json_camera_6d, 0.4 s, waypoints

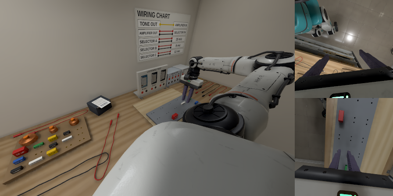R 273 13 698, 0 82 57, -60 -46 66, 27. L -324 346 -123, 0 82 57, -43 51 -74, 128. Base. Head -64 35. Camera 1357, 0 -82 -57
{"right": {"position": [0.273, 0.013, 0.698], "rotation": [-0.803, 0.335, -0.493, -0.596, -0.458, 0.659], "gripper": 0.027}, "left": {"position": [-0.324, 0.346, -0.123], "rotation": [0.900, 0.248, -0.357, -0.435, 0.515, -0.739], "gripper": 0.128}, "base": [0.000, 0.000, 0.000], "head": [-1.121, 0.607]}

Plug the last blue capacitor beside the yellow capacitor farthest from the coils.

{"right": {"position": [0.383, 0.002, 0.742], "rotation": [-0.802, 0.342, -0.489, -0.597, -0.457, 0.659], "gripper": 0.027}, "left": {"position": [-0.324, 0.346, -0.123], "rotation": [0.900, 0.248, -0.357, -0.435, 0.514, -0.740], "gripper": 0.128}, "base": [0.000, 0.000, 0.000], "head": [-1.119, 0.607]}
